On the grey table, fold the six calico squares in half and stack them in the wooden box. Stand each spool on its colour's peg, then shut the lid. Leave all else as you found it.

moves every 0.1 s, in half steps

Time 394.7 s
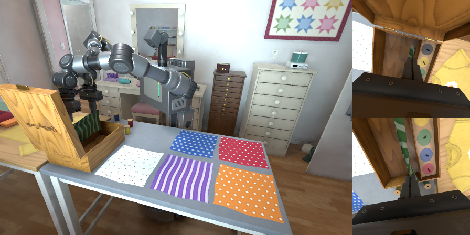C526 R389607473499600498404500528002e379517534 L377607431495598483404500528002e442529447

R498534503e493514492 L496532502
R496534502 L498534503
R497534500 L499534502
R497534500 L499534502
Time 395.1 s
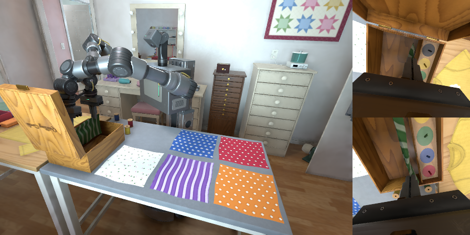C526 R388614473499600498404500528002e378521532 L376614431495598483404500528002e441533445

R500532500 L498532499
R502532501 L500534500
R506532499 L504532498
R510532497 L510530497
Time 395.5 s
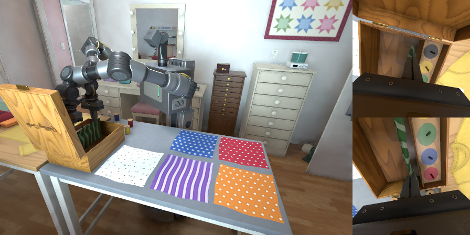C526 R388620473499600498404500528002e376525531 L376620431495598483404500528002e440536444

R517528495 L518528496
R523520493 L523522493
R527518491 L527518491
R529518492 L529518492
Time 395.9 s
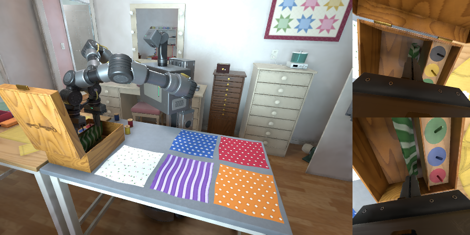C526 R392625472499600498404500528002e377528528 L380625430495598483404500528002e443538438

R529518492 L529518492
R527518491e515508481 L528520494
R527520491501500498500 L526520493
R526520493 L526520493
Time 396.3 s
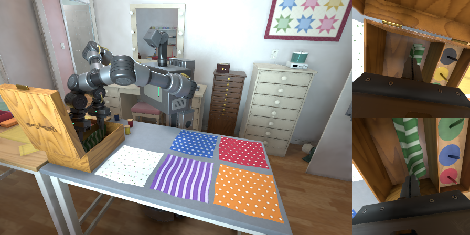C526 R398629470499600498404500528002e379531524 L386629428495598483404500528002e447538433

R528520494 L527520491
R526520493 L526520493
R526522493 L526520493
R526522493e505524484 L526520493
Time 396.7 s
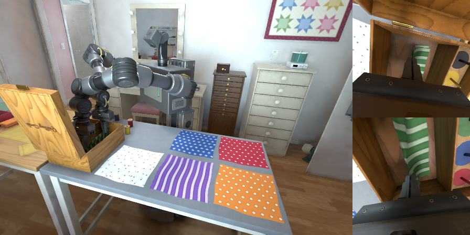C526 R403633468500600499404500528002e381534520 L391633427495598483404500528002e450540428

R525522494e500532484 L526522493
R523522493e502530484 L526522493
R526522493 L526522493
R526522493 L526522493
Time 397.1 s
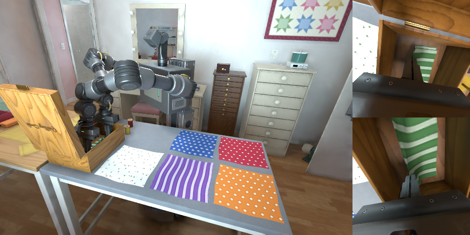C526 R408638467500600499404500528002e382539517 L396638425495598483404500528002e453542424

R526522493e508528483 L526522493
R523520493e501536486 L523522493
R519518495 L519518495
R514514496 L514512496
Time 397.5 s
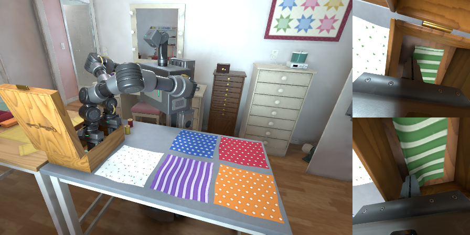C526 R413642466500600499404500528002e384545514 L401642424495598483404500528002e456544421

L508506499
hold
R502500501
hold
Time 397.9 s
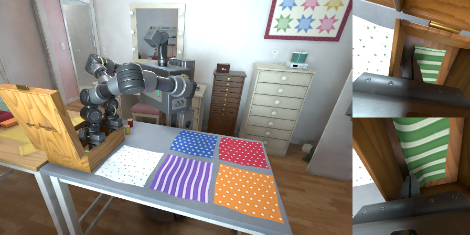C526 R414643465500600499404500528002e384546513 L402643424495598483404500528002e456544420

L500500500
hold
R500498500500500500513 L500500500500500500513
hold
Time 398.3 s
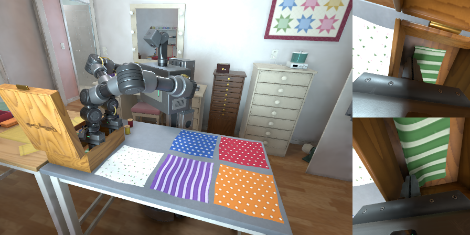C526 R414643465500600499404500528007e384546513 L402643424495598483404500528002e456544420

hold
hold
hold
hold
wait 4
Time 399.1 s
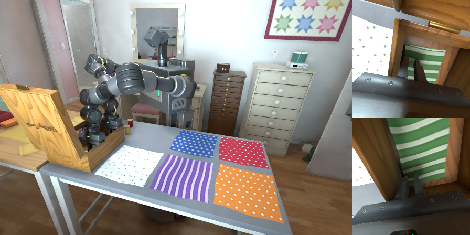C526 R414643465500600499404500528015e384546513 L402643424495598483404500528015e456544420

R500492500 L500492500
R500480500 L500478500
R500462500 L500460500
R500446503 L502444501
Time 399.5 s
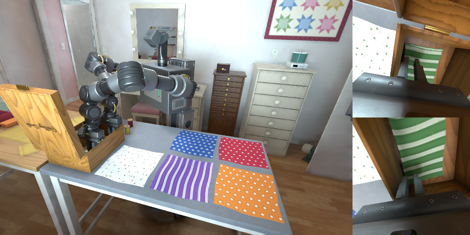C526 R414638465500600499404500528015e384544514 L402638424495598483404500528015e457542420

R500434503 L502434501
R499430502 L499430502
R497430500500498500500 L499432502
R497430500e511448519 L497430500
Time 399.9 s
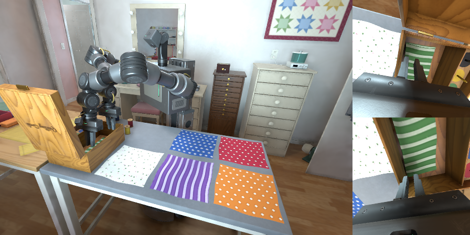C526 R413624466500600498404500527015e385535517 L402624424495598483404500528015e460534422

R492432504 L490432503
R481436508 L481434508
R469440514 L470440515
R461444517 L459446519
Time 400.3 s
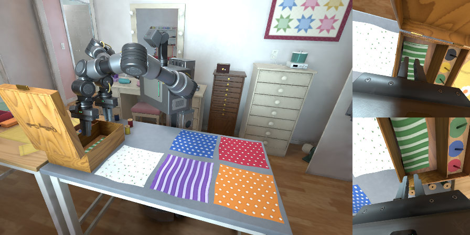C526 R409611467500600498404500527015e385526522 L397611425495598483404500528015e460526426

R461454517 L459456516
R468468515 L466466514
R478480508 L480480509
L492490504
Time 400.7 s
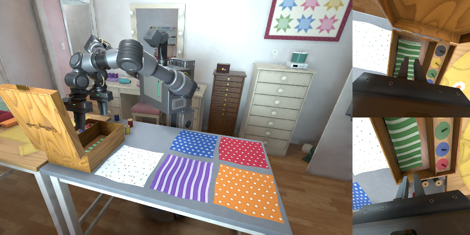C526 R403605470500600498404500527015e382522528 L391605428495598483404500528015e455524433

hold
R500500500
hold
R499500502500500500530 L500500500500498500530
R498500503500494500500 L506500499500492500500
